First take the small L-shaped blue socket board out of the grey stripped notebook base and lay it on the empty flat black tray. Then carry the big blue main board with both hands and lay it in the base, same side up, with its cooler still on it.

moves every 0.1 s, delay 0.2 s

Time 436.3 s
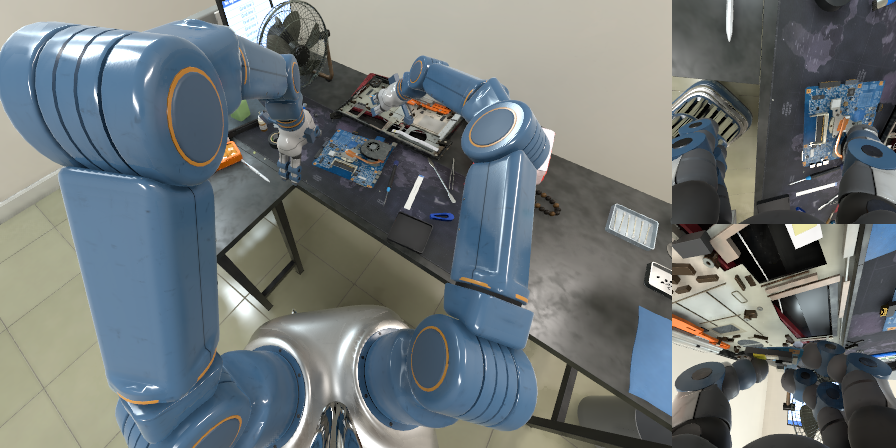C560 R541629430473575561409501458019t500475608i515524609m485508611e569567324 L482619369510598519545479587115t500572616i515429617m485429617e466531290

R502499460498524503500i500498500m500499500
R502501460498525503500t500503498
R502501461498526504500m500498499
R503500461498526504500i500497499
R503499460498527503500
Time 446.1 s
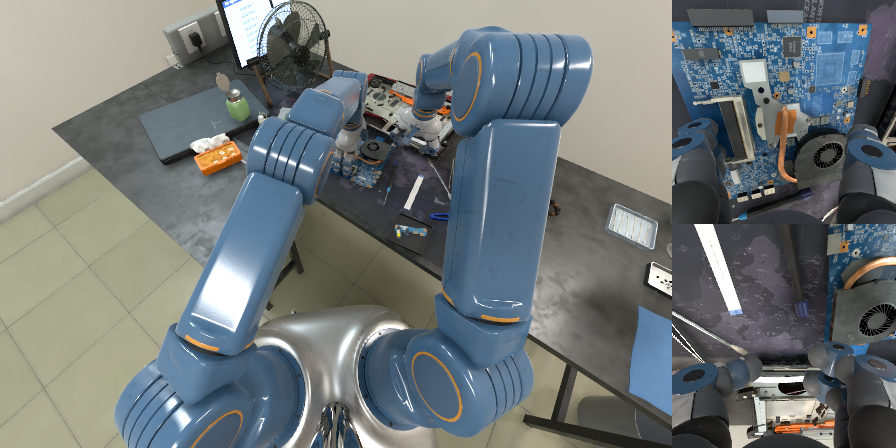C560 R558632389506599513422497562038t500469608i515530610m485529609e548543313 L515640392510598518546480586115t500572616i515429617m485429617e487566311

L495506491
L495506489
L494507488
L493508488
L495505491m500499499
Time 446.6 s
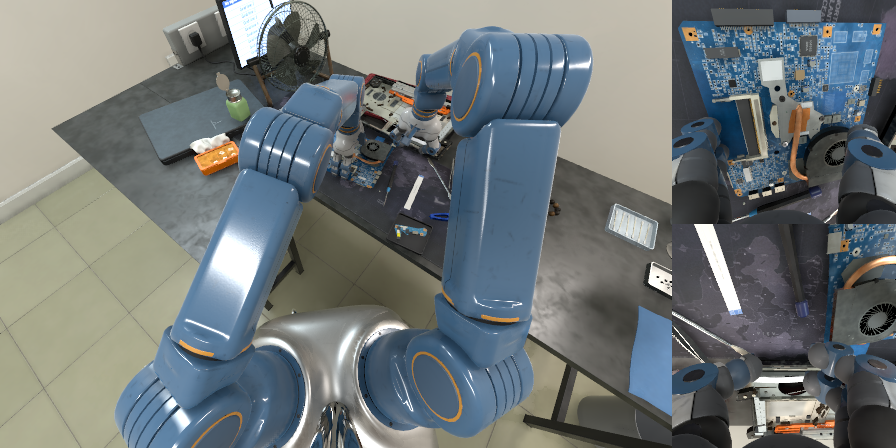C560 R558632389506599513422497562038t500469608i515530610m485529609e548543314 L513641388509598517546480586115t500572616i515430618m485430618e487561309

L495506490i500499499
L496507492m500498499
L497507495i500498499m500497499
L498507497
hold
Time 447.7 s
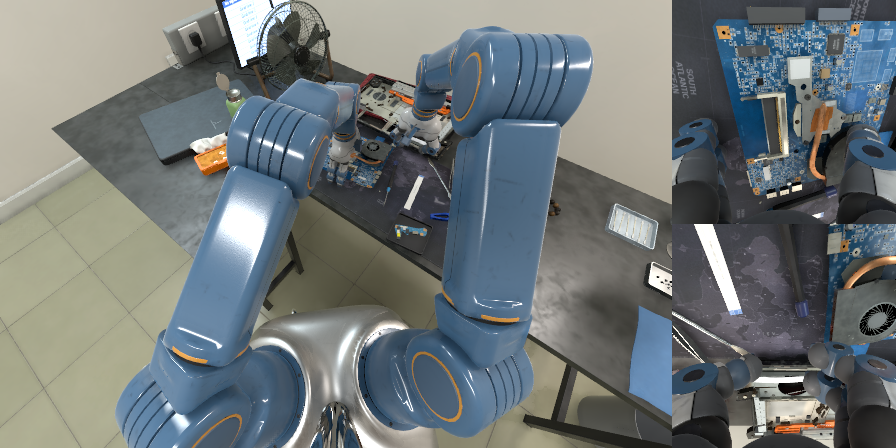C560 R558632389506599513422497562038t500469608i515530610m485529609e548543313 L511640384509598518546480586115t500572616i515428617m485429617e487556306

L515487519506502497500
L518491522506502497500i500501500
L519495522505502497500m500502500
L515498519504502497500
L511500515503501498500
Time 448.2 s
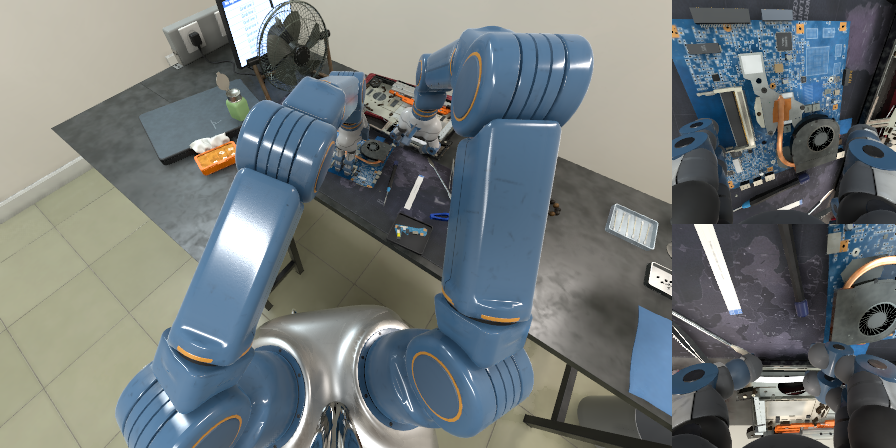C560 R558631389506599513422497562038t500469608i515530610m485529609e548543313 L518635393516595527548469582115t500572616i515429617m485428617e489561308

L507500510
L504501505m500499500
L501504503
L501507501
L500509499i500501500
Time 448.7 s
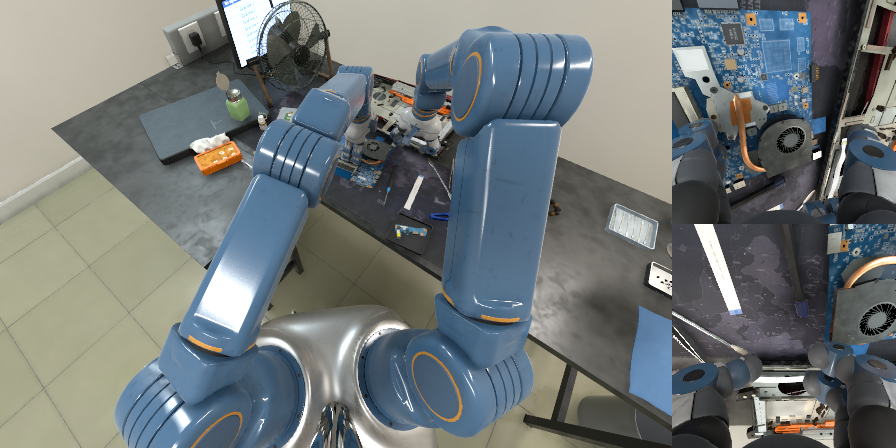C560 R558631389506599513422497562038t500469608i515530610m485529609e548543313 L523635399518594530548465580115t500572616i515429617m485429617e489568311

L500510499
L500511500
Li500501501
L499510499
L499510498i500502501
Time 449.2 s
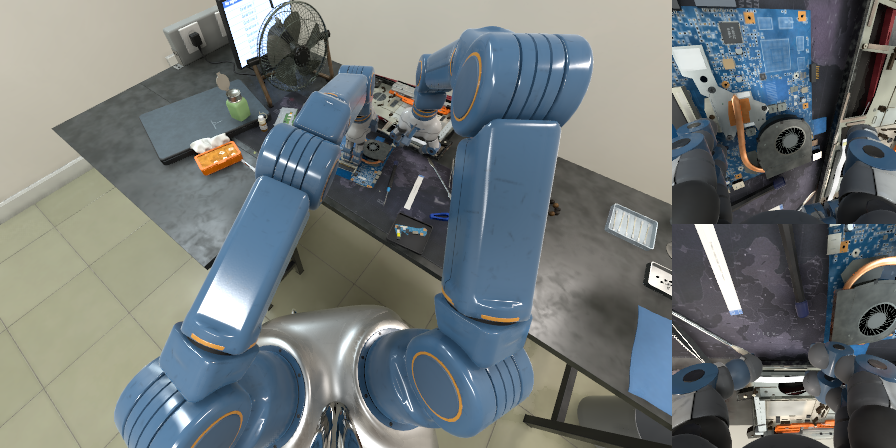C560 R558631389506599513422497562038t500469608i515530610m485529609e548543314 L523635400517594529548466581115t500572616i515429617m485430618e489570312

L498510496
L496511493
L495511491m499497498
L494512489i500497499m499494497
L493512488m499490496
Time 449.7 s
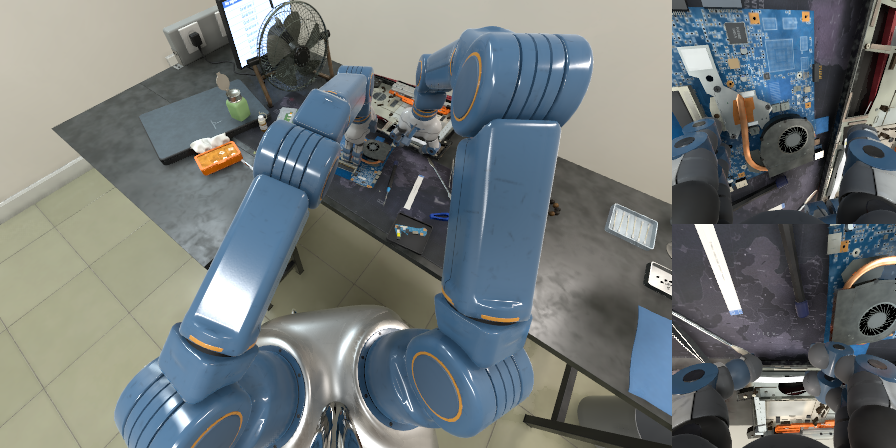C560 R558631389506599513422497562038t500469608i515530610m485529609e548543314 L522635398517594529548466581115t500572616i515432618m485436620e489566310

L493512486m499485494
L493512486m499481493
L494512487m499480492
L495511490m499479491
L496511492m499479490
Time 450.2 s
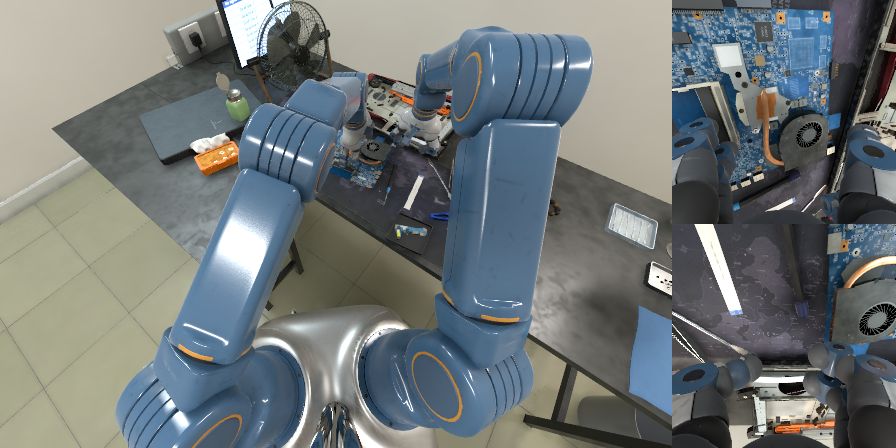C560 R558631389506599513422497562038t500469608i515530610m485529609e548543314 L519635392518594529548466581115t500572616i515429617m485440621e488557307

Lm500486493
L498510496m500487493
L498509497m501489494
hold
Lm501491495
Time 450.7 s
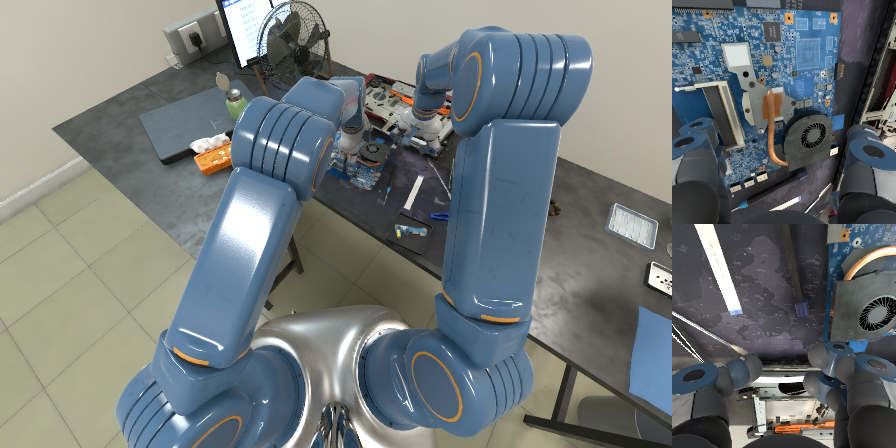C560 R558631389506599513422497562038t500469608i515530610m485529609e547543313 L518636390518594529548466581115t500572616i515429617m484429617e487556306

Lm501494496
Lm501504502
hold
hold
hold
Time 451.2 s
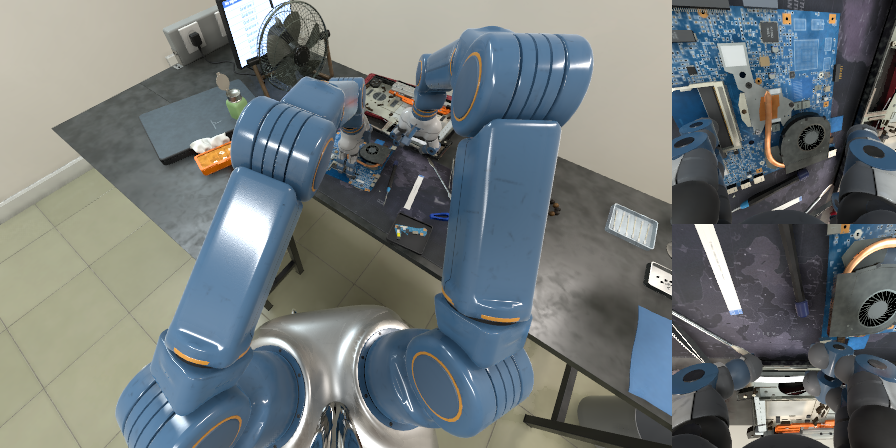C560 R558631389506599513422497562038t500469608i515530610m485529609e548543314 L518636390518594528548466581115t500572616i515429617m484427616e487556306

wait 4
Lm501503501
Lt500498501i500503500m501505501
L499506500t500491500i500509500m501510500
L499504500t500488500i500511500m501514501
L500500500t500490499i500510499m501515501
L500497499502500500500t500490499i500510499m501517502
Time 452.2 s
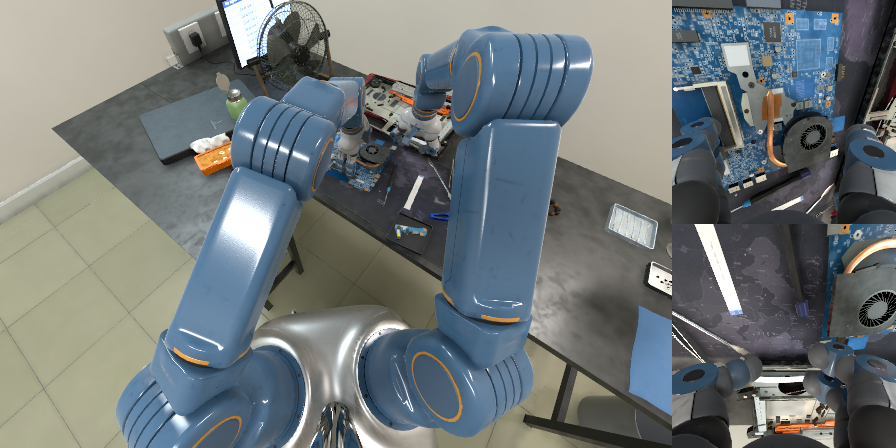C560 R558631389506599513422497562038t500469608i515530610m485529609e548543314 L518636389517595527548467581113t500567617i515435618m484428615e487556306

L499495495500500501500t500489499i500510499
L497495491498500502500t500489500i500511499m500499501
L496499488495500503500t500488497i500512497
L496502487494500503500t500488495i500513495
L496503486493500504500t500487493i500513493
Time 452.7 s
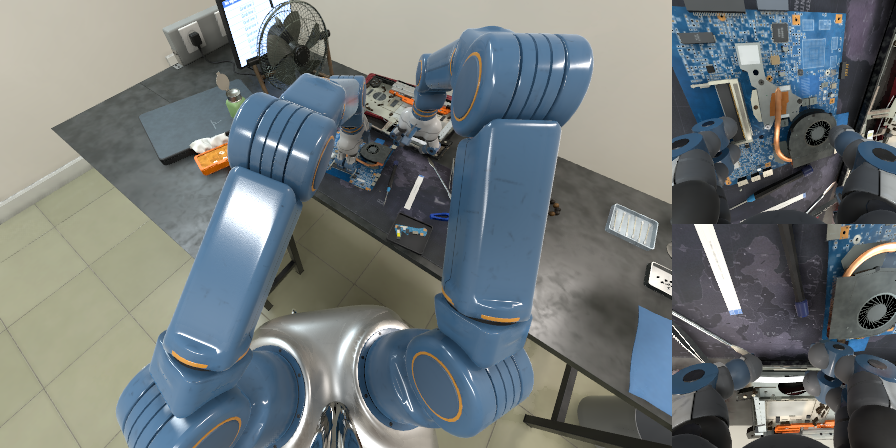C560 R558631389506599513422497562038t500469608i515530610m485529609e548543313 L517635386515595526549470582082t500551616i515451617m485442618e488554304

L495503486493500504500t500497500i500503500m500505500
L496503486493500504500t500489498i500508499m500517500
L496504486493500504500t500497497i500503498m500503500
L496504487494500504500m500504500
L496504489495500503500i500501497m500506499
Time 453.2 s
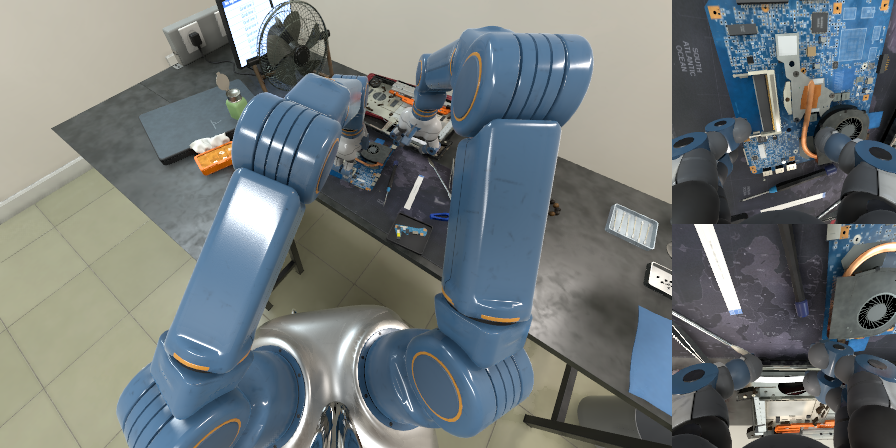C560 R558631389506599513422497562038t500469608i515530610m485529609e548543313 L514636379508599513550485585059t500537612i515464613m485447618e490554303

L498505493496500502500t500500499m500510497
L499505495497500502500m500511495
L499505498m500512493
L500505499t500494497i500505498m500506500
L500505500t500486493i500510496m500511500
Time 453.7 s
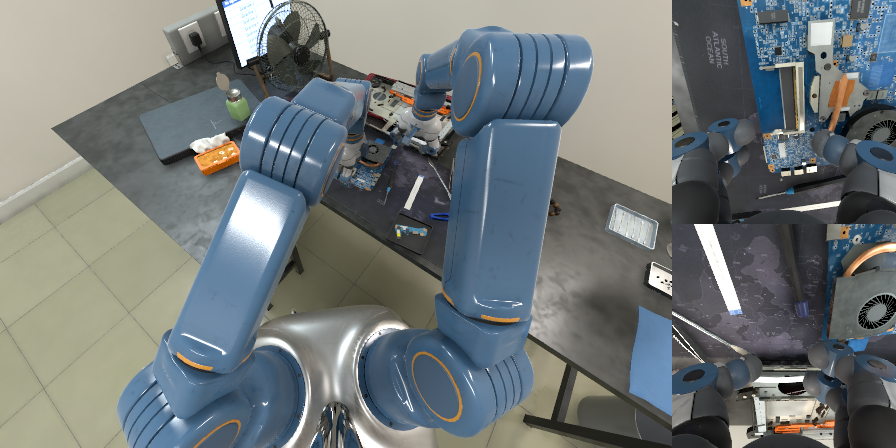C560 R558631389506599513422497562038t500469608i515530610m485529609e548543313 L513639375503600505551494586052t500536608i515466609m485457615e491555303

L500505500t500501500i500499500m500504497
L500505500
L500504499
L500503499i500497501
hold
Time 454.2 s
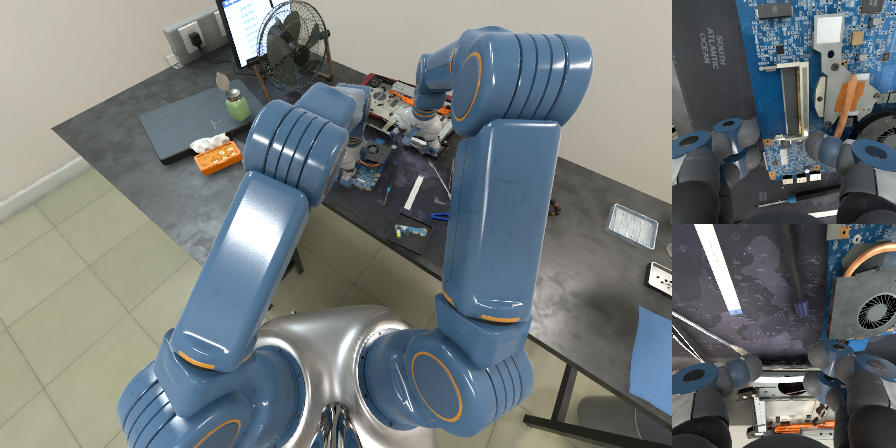C560 R558631389506599513422497562038t500469608i515530610m485529609e548543313 L513642375503600505551494586043t500533607i515468608m485466610e491556304

L500500500
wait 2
L500500500
L501501501
L502502501
L501504500
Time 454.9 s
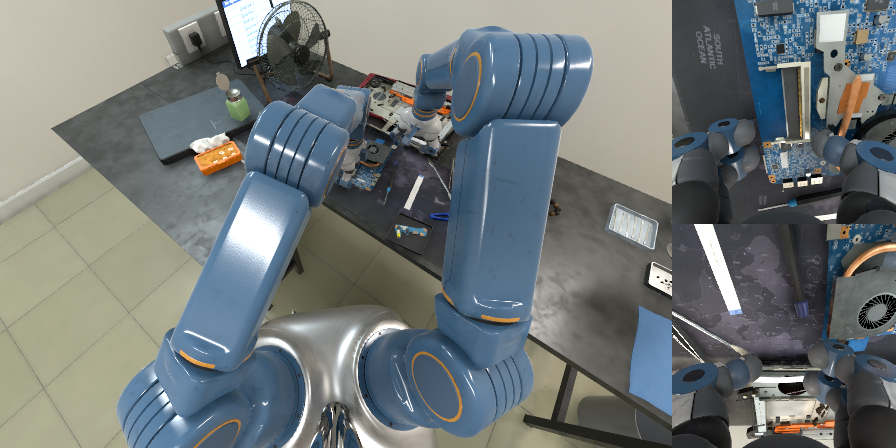C560 R558631389506599513422497562038t500469608i515530610m485529609e548543313 L513643375503600505551494586047t500535608i515466609m485465610e491557304

L500504500
L500504500
L500504500
L500504499
L500505500499500500500
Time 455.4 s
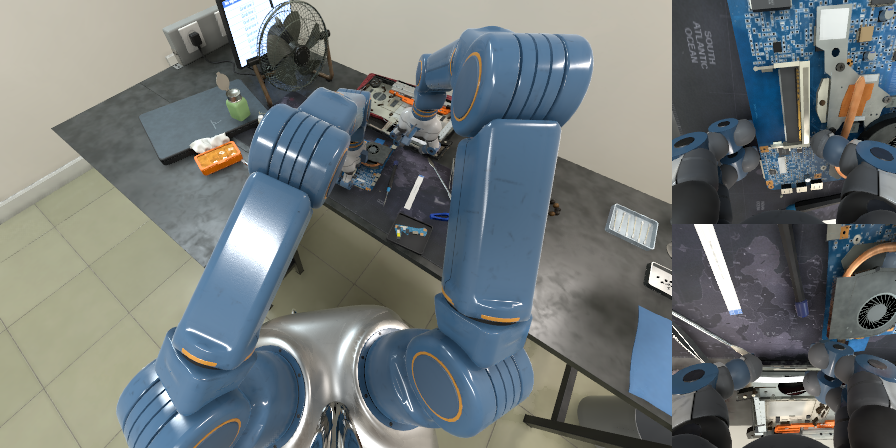C560 R558631389506599513422497562038t500469608i515530610m485529609e548543313 L513645375503600505551494586047t500535607i515466609m485465610e492558305

L500499500t500501501
Lt500502501
Lt500502501
hold
hold
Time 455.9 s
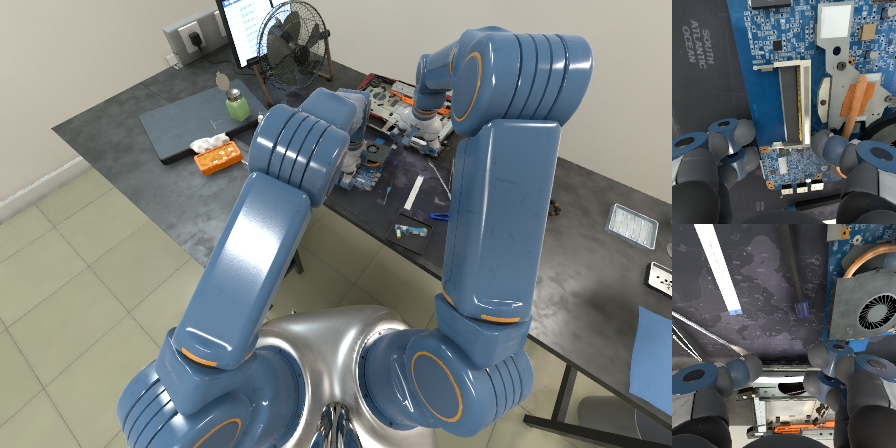C560 R558632389506599513422497562038t500469608i515530610m485529609e548543313 L513645375503600505551494586047t500535608i515466609m485465610e491558305

hold
Lt500495500i500504500m500505499
Lm500505500
Lt500495500i500504500m500505500
Lt500501500i500499500m500505500
Lt500498499i500501499m500501499
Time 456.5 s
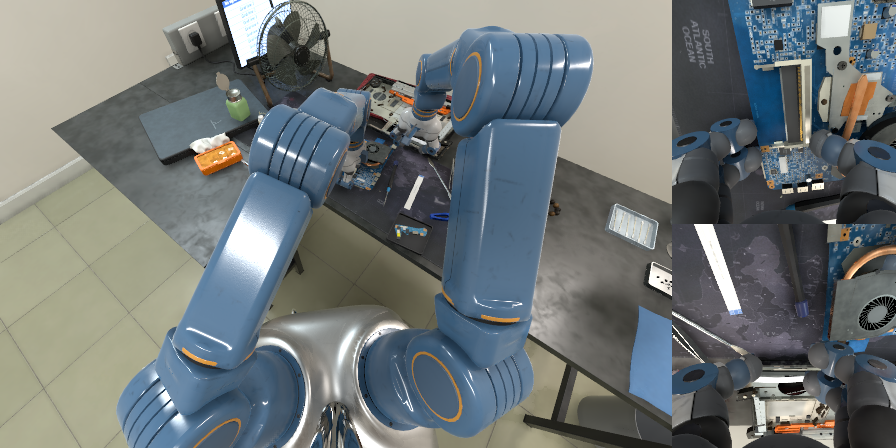C560 R558631389506599513422497562038t500469608i515530610m485529609e548543313 L513645375503600505551494586043t500533608i515468609m485469610e491559305

Lt500495498i500503499m500503498
Lt500493497i500505499m500504498
hold
Lm500505498
Li500505498
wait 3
L499501499
L499500498
L498500496t500497499
L497500494t500499501i500503499m500503499
L496500493i500501500
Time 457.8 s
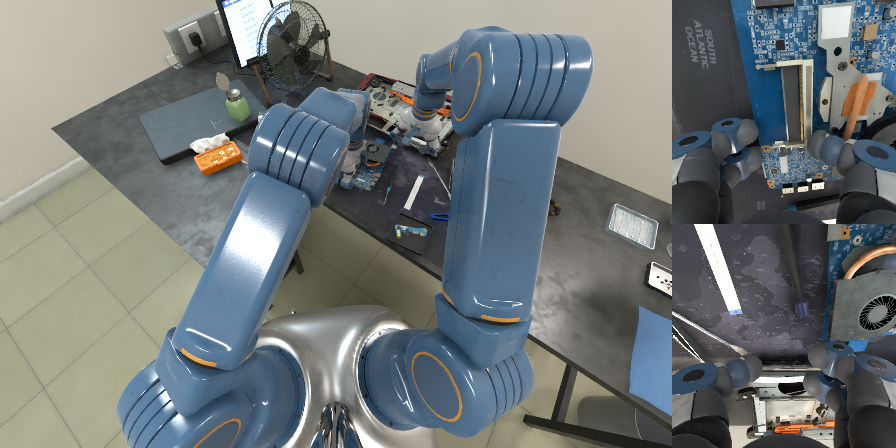C560 R558631389506599513422497562038t500469608i515530610m485529609e548543313 L513644375504600505551494586040t500532607i515470609m485469610e491557304

L496500493t500498500
L496501492i500500501m500501500
L496501493i500501500
L498500496
Lt500498500m500501500
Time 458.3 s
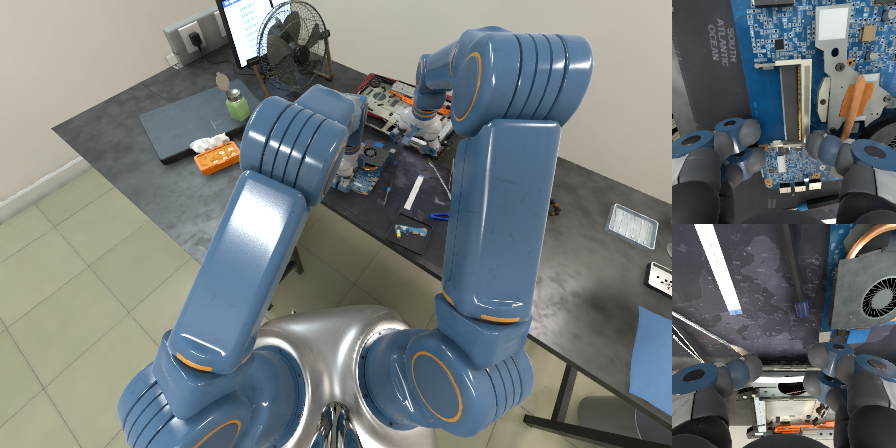C560 R558631389506599513422497562038t500469608i515530610m485529609e548543313 L511644371504600505551494586036t500530607i515471609m485472609e491554303

L500500500i500501500
Li500501500m500501500
Lt500499500i500501500m500501500
Lt500499500i500501500m500501500
Lt500499500i500501500m500501500
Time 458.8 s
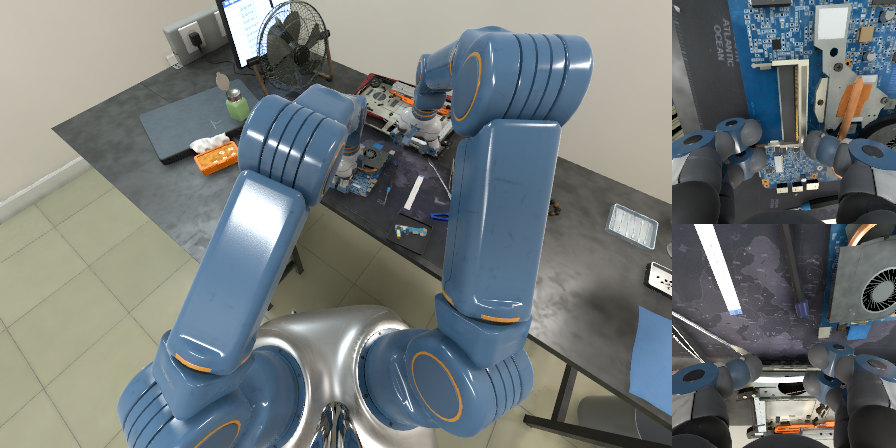C560 R558631389506599513422497562038t500469608i515530610m485529609e548543313 L511644371503600505551494586033t500528606i515472609m485473609e491554303

Lt500499500i500501500
Li500501500m500501500
Lt500499500i500501500
Li500501500m500501500
Li500501500
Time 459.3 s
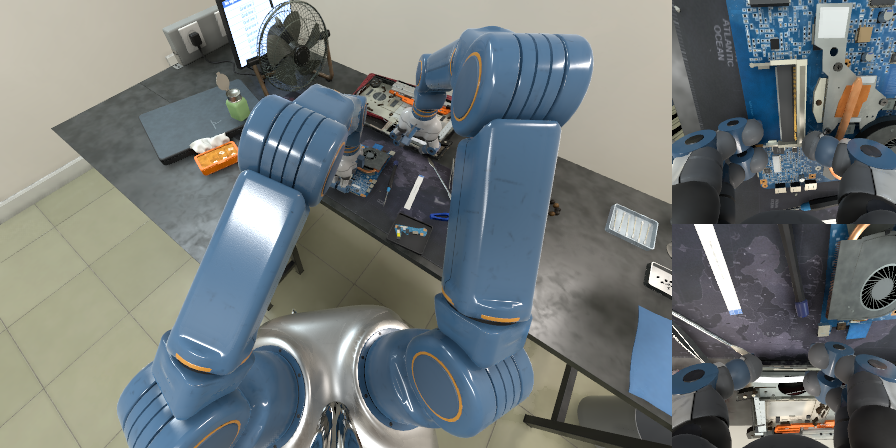C560 R558631389506599513422497562038t500469608i515530610m485529609e548543313 L511644371503600505551494586031t500527606i515473609m485474609e491554303

Lt500499500i500501500m500501500
hold
Li500501500m500501500
hold
Li500501500m500501500
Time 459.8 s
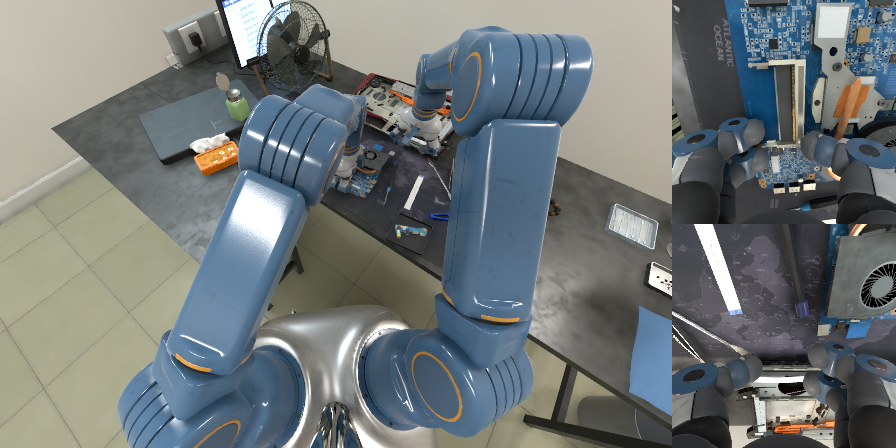C560 R558631389506599513422497562038t500469608i515530610m485529609e548543313 L511645371503600505551494586028t500526606i515475609m485475608e491554303

Lt500499501
hold
Lt500499500i500501500m500501500
Lt500499500
Lt500499500i500501500m500501500
Li500501500m500501500
Lt500499500i500501500m500501500
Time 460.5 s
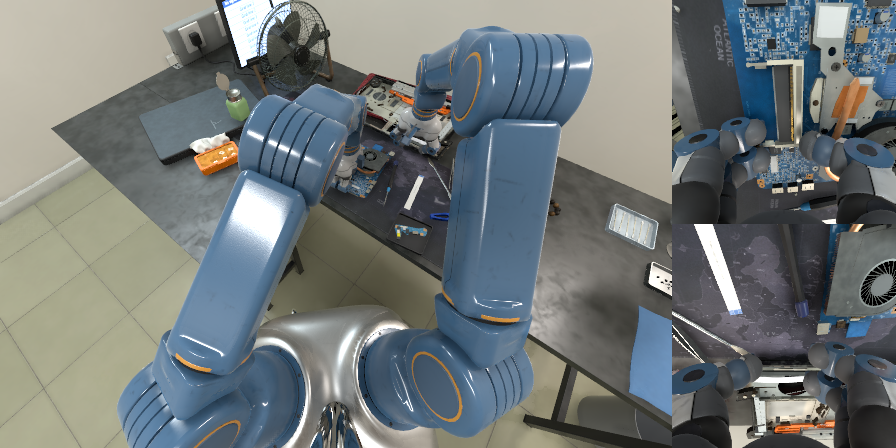C560 R558631389506599513422497562038t500469608i515530610m485529609e548543313 L511644371503600505551494586026t500524607i515476608m485477608e491554303

Li500501500m500501500
hold
Lt500501500i500499500m500499500
L500499500t500506501i500494501m500495501
L500497500t500511502i500490501m500490501
L500494499t500511501i500489501m500489501
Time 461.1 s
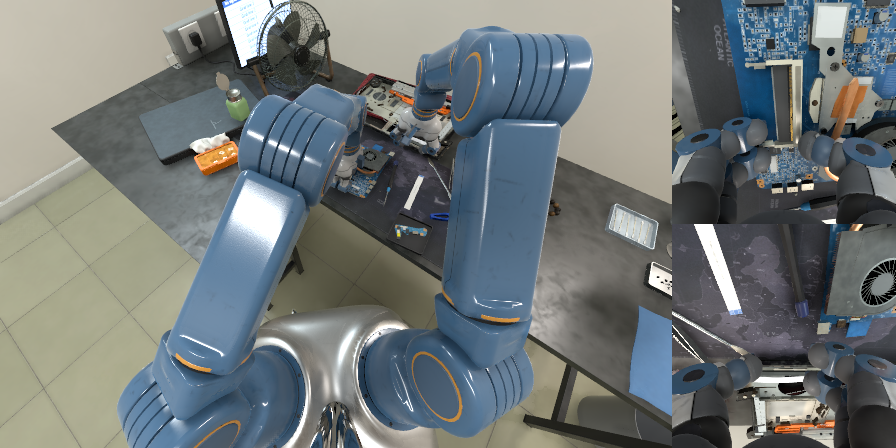C560 R558631389506599513422497562038t500469608i515530610m485529609e548543313 L511644371503600505551494586025t500524607i515476608m485477609e491554303

L499490499502500499500t500508501
L498486500504500498500t500505500
L496485500507500496500i500498500
L494486501510500494500t500501500
L494488500510501494500
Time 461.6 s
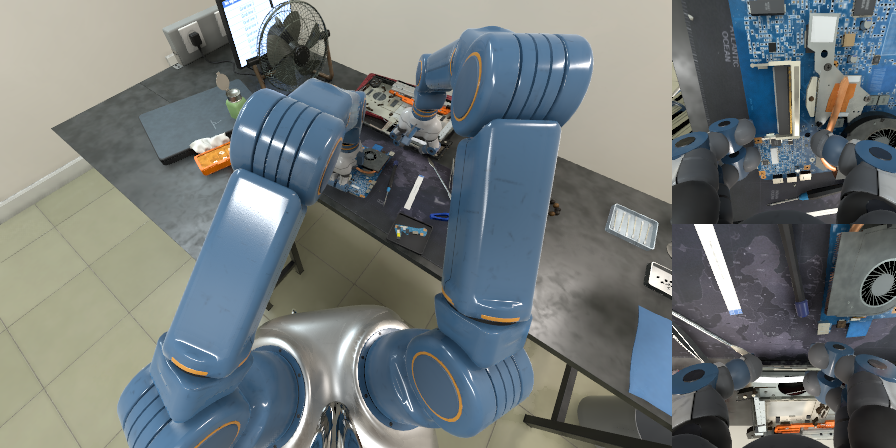C560 R558631389506599513422497562038t500469608i515530610m485529609e548543313 L510640371506599509551489585048t500536608i515465610m485466610e488548299

L496491499508501496500
L498495500504500498500
L499498500
hold
hold
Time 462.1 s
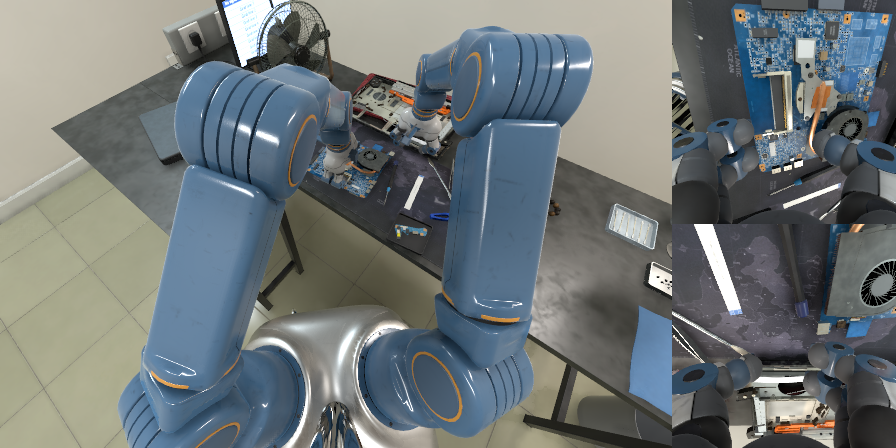C560 R558631389506599513422497562038t500469608i515530610m485529609e548543313 L508635371514597522550474583049t500536608i515465610m485465610e484541296

hold
Lt500502502i500498501m500498501
Lt500511508i500490507m500490507
Lt500522510i500477509m500477509
Lt500528506i500470506m500471506
Lt500524501i500474501m500474501
Li500484499
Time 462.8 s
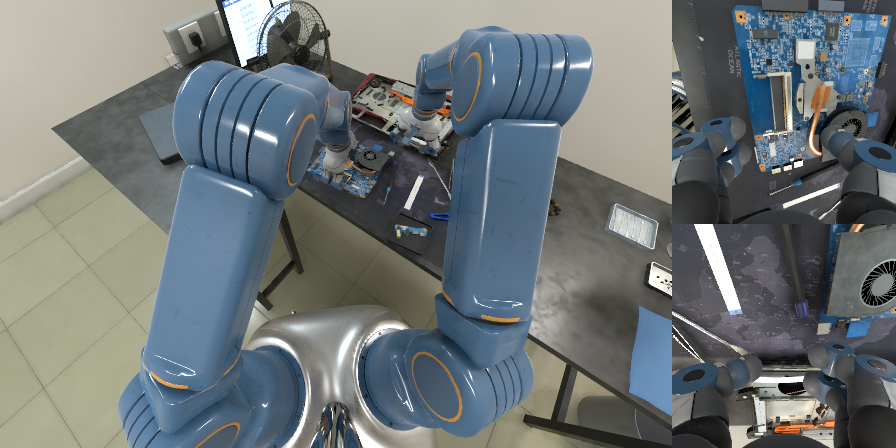C560 R558631389506599513422497562038t500469608i515530610m485529609e548543313 L508635371513597522550474583087t500555618i515446619m485446619e484541296

Lt500509498
hold
Lm500499500
R499500501t500498500i500502500m500502500 L499499500501500499500t500495500i500506500m500506500
R497500502 L499498500502500498500t500488500i500512500m500512500
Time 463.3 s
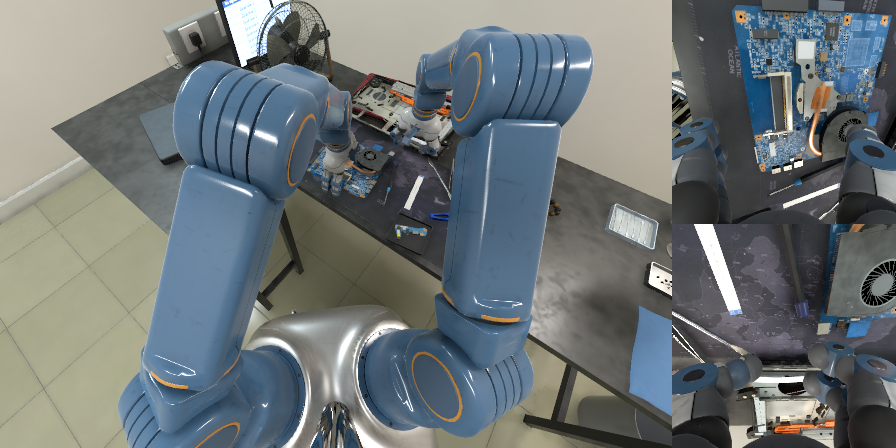C560 R558631389506599513422497562038t500469608i515530610m485529609e548543313 L508635371513597522550474583115t500572616i515430618m485430617e484541296

R493501505500501500500i500501500m500502500 L497497500504500498500t500488500m500511500
R489501508 L494496500506500497500t500490499i500509499m500510499
R486502510500501500500 L493495501508500495500t500490499i500509499m500510499
R483502512500502500500 L491494501509500495500t500489500i500510500m500511500
R482503513500502500500 L491493501509501495500t500495500i500501500m500501500
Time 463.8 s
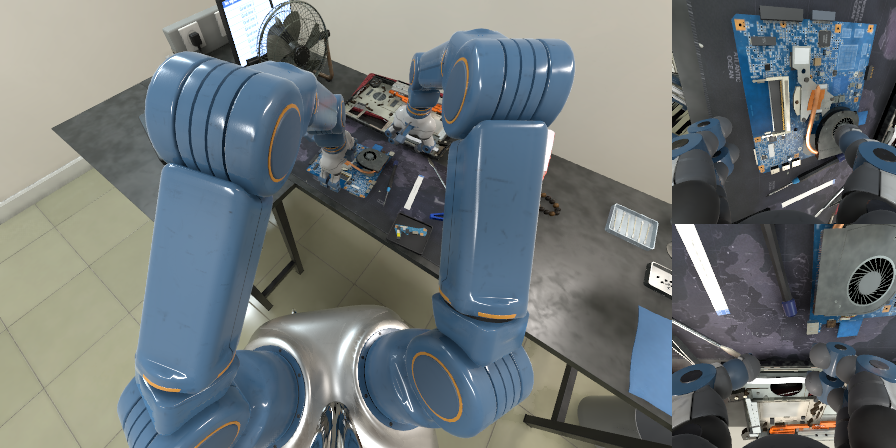C560 R553632393506599513422497563042t500467608i515531610m485531609e545545316 L505633372519593531548464580090t500557616i515444618m485445617e478538294

R482503513500502500500 L492494501509501494500t500497500i500502500m500503500
R482503513500502500500 L491494501509500494500t500498500i500502500m500503500
R482502513500502500500 L491494501509500494500t500495500i500504500m500505500
R483503513 L493496500508501495500t500496500i500504500
R485504512501501500500 L494498500506501497500i500504500
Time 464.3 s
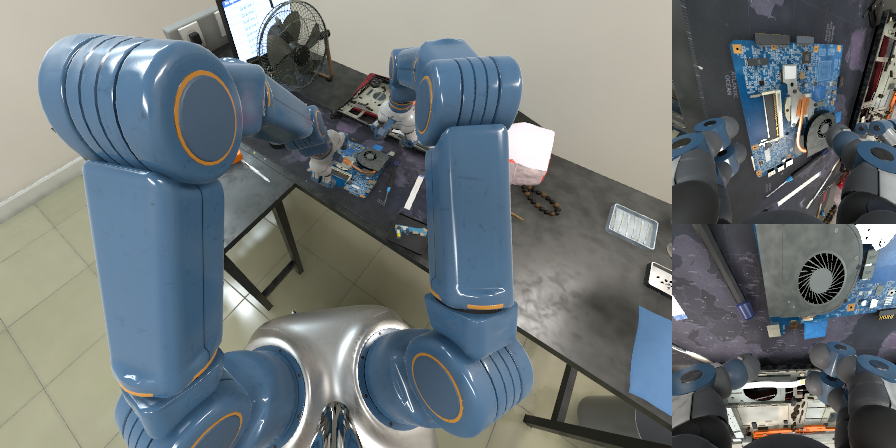C560 R543634400507599512425497566042t500467608i515531610m485531609e539553321 L501630372529584546544446572077t500550616i515450618m485452617e464533293

R489505509 L497500500504500498500i500501500m500501500
R492506506500501500500 L499502500t500496500i500503500m500504500
R495507503 L499504500501500499500t500499500m500501500
R498507501 L500504500t500497500m500502500
R500505500 L500503499t500501500m500499500
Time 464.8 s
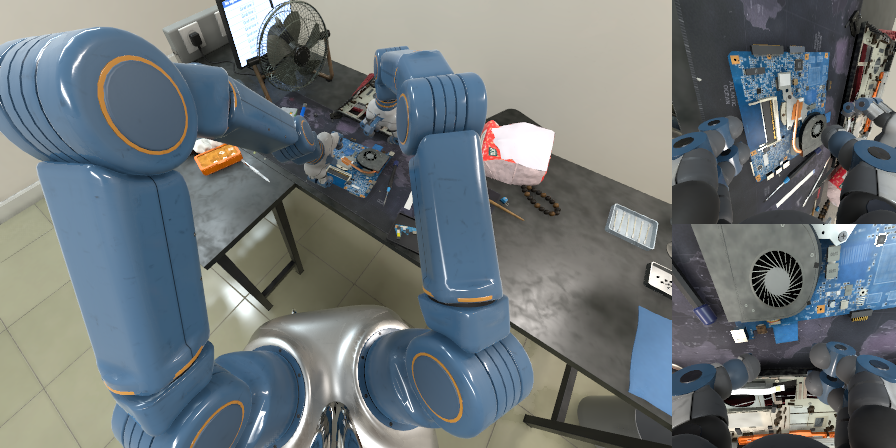C560 R538637405508599512426498567042t500467608i515531610m485531609e536560324 L499631372533579551542439567069t500546616i515453618m485455618e457534294

R501503500
L500501500
hold
R500500499
hold
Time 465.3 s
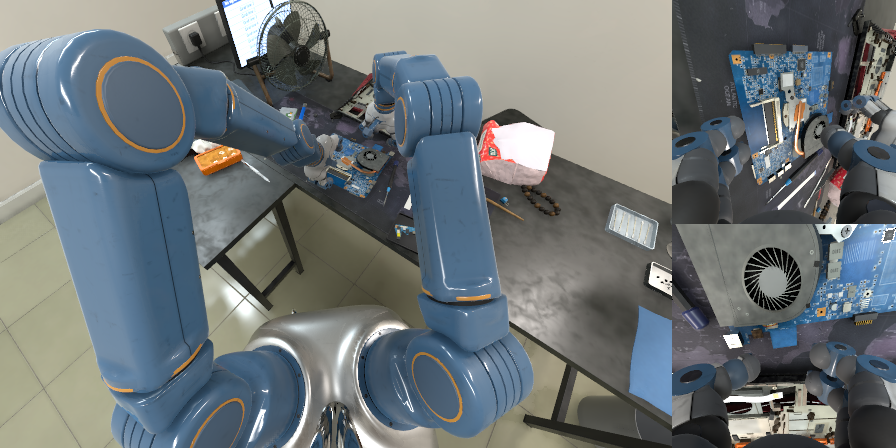C560 R538639405507599512426497567042t500467608i515531610m485531609e536560325 L499632372533579551542439567070t500547616i515454618m485454618e456535295

hold
R500499500
Rt500504500i500496500m500497500
R500502500t500505500i500495500m500495500 L501501500
R500504499t500505500i500495500m500495500 L501503500500499500500
R500504499t500502499i500499499m500499499 L501504500
R499504500500499500500t500503498i500497499m500497499 L502504500
R499504500t500501500i500499500m500499500 L502504500
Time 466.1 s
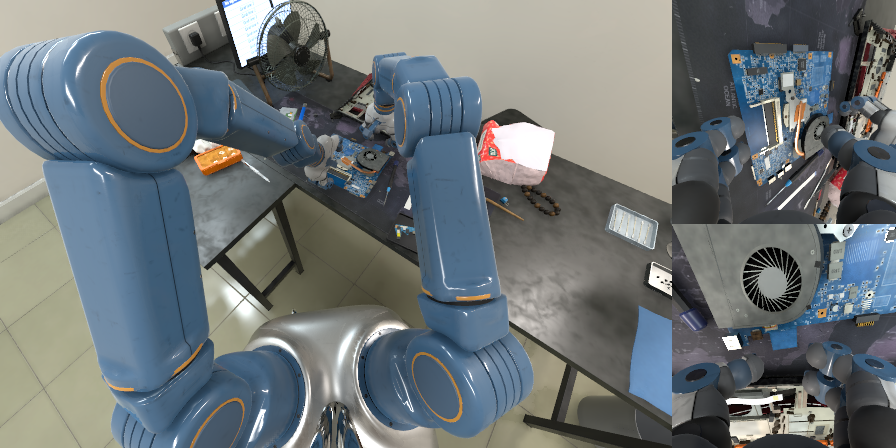C560 R538640405507599512426497567033t500472608i515527610m485527609e536561325 L499633373532579552541439568070t500547616i515454618m485454618e457535296

R500504500t500502499i500498499m500498499 L501504501500499500500
R500505499t500503499i500498499m500498499 L500505500
R500505499t500500501i500499500m500499500 L500505500
R500505500t500499501i500500501m500500501 L500505499
R500505500 L500505499
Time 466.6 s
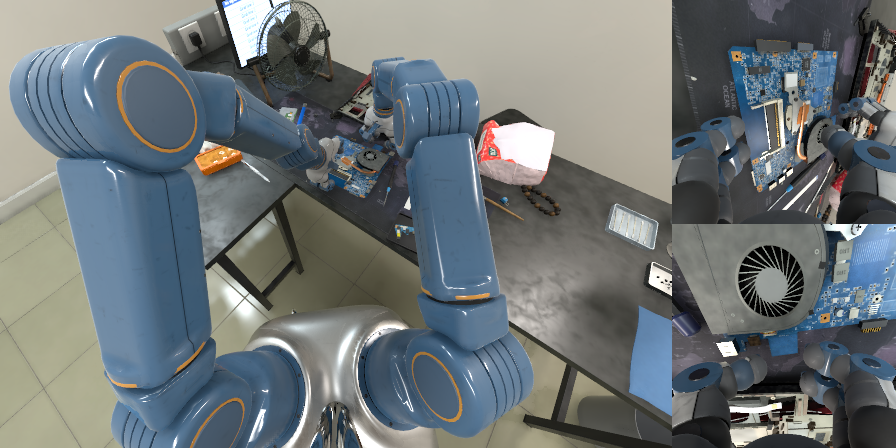C560 R537643405507599512425497567029t500474607i515525608m485525608e535562326 L500636373532579552541439568070t500547616i515454618m485454618e457537298

R500505500
R500505500 L500500500
R500505499
R500499499
Rt500499501
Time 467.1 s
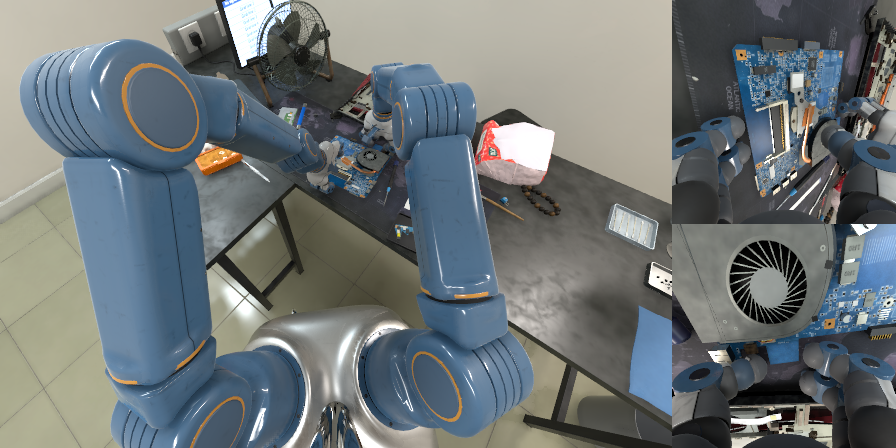C560 R537645405508599512425497567030t500474607i515526610m485526609e535563326 L500637373532579552541439568070t500547616i515454618m485454618e457538298

L500500499
hold
hold
hold
Rt500503500i500496500m500497500
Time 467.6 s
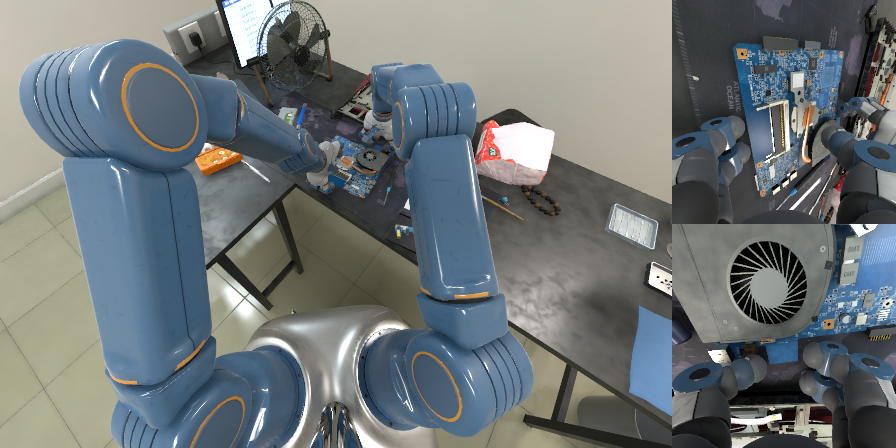C560 R537645405507599512425497567030t500473608i515525610m485526609e535563326 L500637373532579552541439568070t500547616i515454618m485454618e457537298

Rt500505500i500495500m500495500
Rt500505500i500495500m500495500
Rt500505500i500495500m500495500
Rt500505500i500495500m500495500
Rt500505500i500494500m500495500
Rt500505500i500500499m500495500
Rt500505500i500500499m500495500
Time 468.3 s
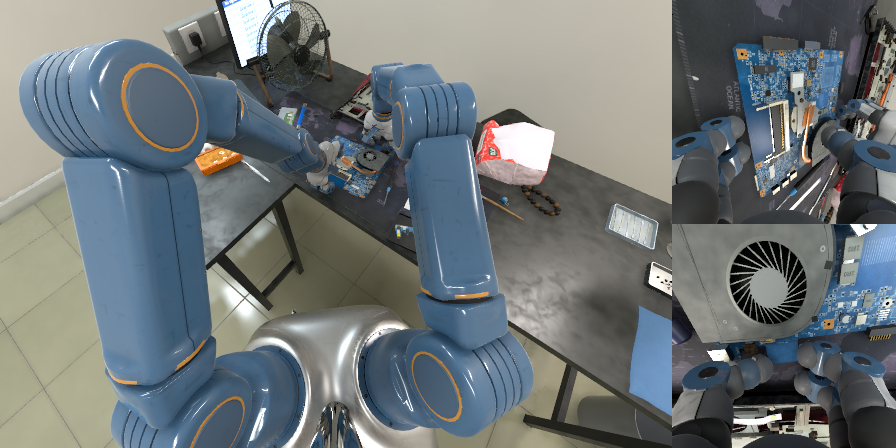C560 R537645405507599512425497567017t500480608i515519610m485519610e535563326 L500637373532579552541439568070t500547616i515454618m485454618e457537298

R500501500t500500499m500494501
Rm500493502
Rm500493502
Rm500493500
Rt500501500i500498499m500499498
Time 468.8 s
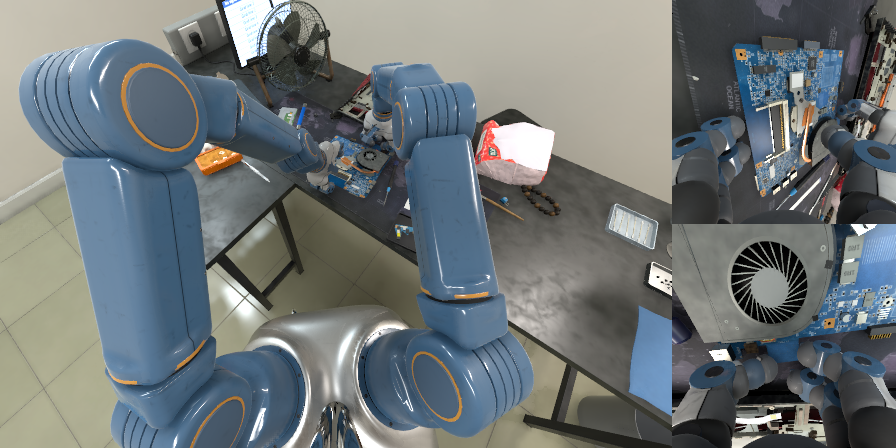C560 R537645405507599512425497567012t500482608i516520610m485512612e535563326 L500637373532579552541439568070t500547616i515454618m485454618e457537298

Rt500504498i500496498m500498496
R500501499t500506497i500494497m500497496
Rt500506496i500494496m500497497
hold
R500500500t500503498i499495498m500501501
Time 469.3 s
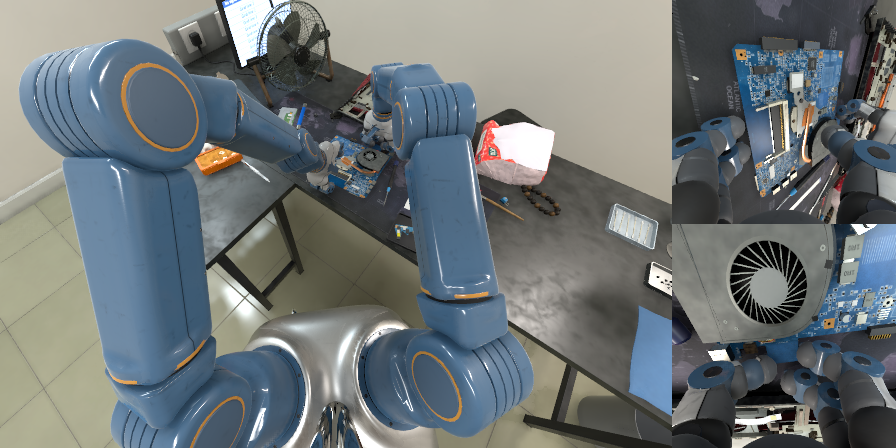C560 R537645405507599512426497567008t500483607i516520610m485507609e535563326 L500637373532579552541439568070t500547616i515454618m485454618e457537298

Rt500502499i499497498m500502502
hold
hold
L500501501
L501502502500500501500
L502501503
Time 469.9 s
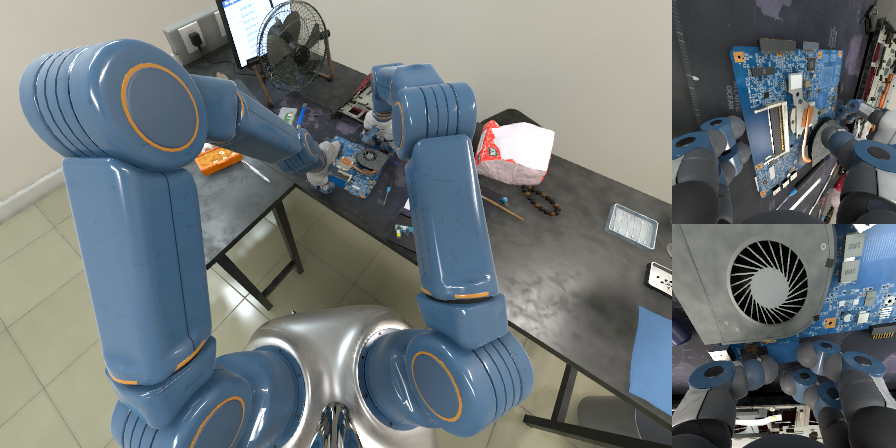C560 R537645405507599512426497567009t500483607i516520610m485508609e535563326 L500637373532579552541439568070t500547616i515455618m485454618e457538299

L502501503
L502501503
L502501503500500500500
L502501503
hold
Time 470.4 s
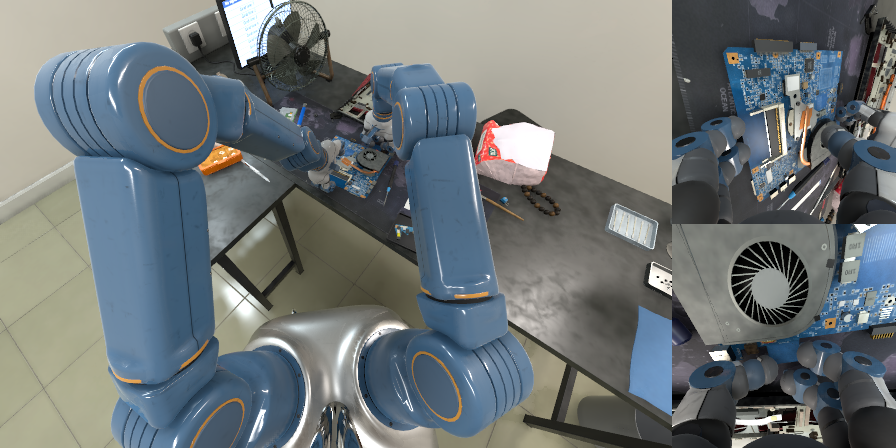C560 R537645405507599512426497567009t500483607i516520610m485508609e535563326 L500638374531580551541440569070t500547616i515454618m485454617e459538299

hold
Lm500501500
Li499500500
L500500500503500498500
R499499499 L500498499506500496500i499500499
R499497499 L499497498508500495500
R499495500 L499494498508499495500m499501500
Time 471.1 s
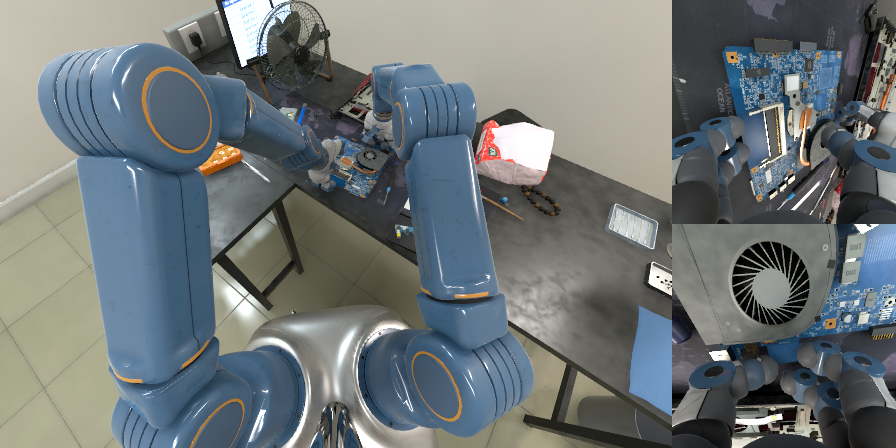C560 R537645405507599512426497567009t500483607i516520610m485508609e535563326 L500637374532579553541438567070t500547616i515454617m485454617e456538299

R499492500 L499491498507499496500
R500490499 L499488499507500496500i500501500m499502500
R500488499 L500486498507500496500i500502501
R500487499 L499486497507500496500
R500490499 L499489498507500496500m499504500
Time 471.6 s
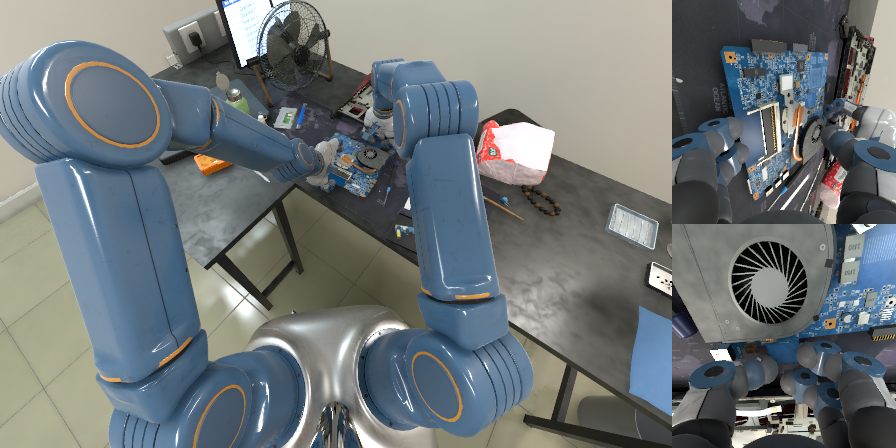C560 R537642405507599512426497567009t500483607i515520610m485508609e536561325 L500633373537568563535427559071t500547616i515453617m485453617e444539299

R500493499 L499492498507500496500
Li501503500
Lm499505500
L501499499501500499500
Lm499505500
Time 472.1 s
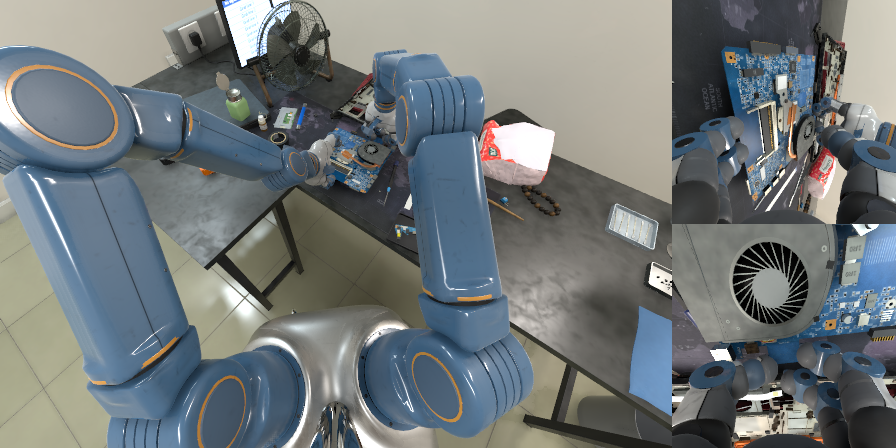C560 R538638405507599512425498567009t500483607i515520610m485508609e536560325 L499629372541560569531420551071t500547616i515453618m485453617e438540298

Lm498506500
Li500503500
R501498501 L502499500503500498500
R503496502501500500500 L504497501505500496500
R509495505503500500500 L509495504506500496500
